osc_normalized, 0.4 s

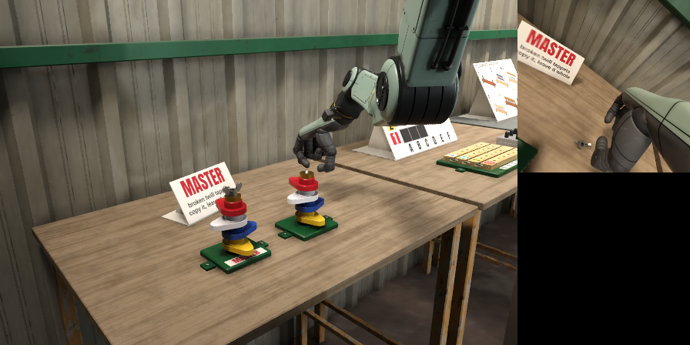R 655 -181 84, 2 0 -100, 98 20 2, 17, tips 22 31 128, 23 82 130, 8 52 89, -13 49 80. Base. Camera -238 414 427, 86 -42 -31, -44 -90 -3

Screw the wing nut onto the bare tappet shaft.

[0.099, -0.126, -0.162, -0.002, 0.010, 0.394, 0.70, 0.000, 0.000, 0.000, 0.000, 0.000, 0.000, 0.000, 0.000, 0.000, 0.000, 0.000, 0.000, 0.000, 0.000, 0.000]
